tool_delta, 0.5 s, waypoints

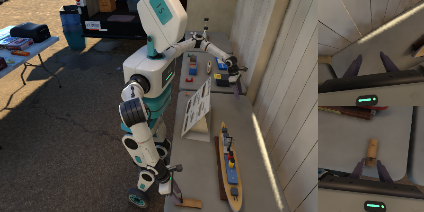R 91 959 521, 41 91 -4, -10 0 -100, 46. L 579 835 1218, 35 91 -22, -53 0 -85, 70. Base. Camera 1016, 0 61 79, 100 0 0

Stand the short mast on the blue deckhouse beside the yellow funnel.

R500500531500500500489 L500500500 B500500500
